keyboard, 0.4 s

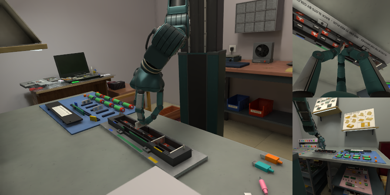R -24 242 577, -15 99 -4, 58 6 -81, 2, tips 0 -11 153, 7 4 152, -7 4 152. Base. Camera 1161, -2 29 96, 100 8 0

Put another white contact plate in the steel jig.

> d1 f4 x2 middle -1 1 1
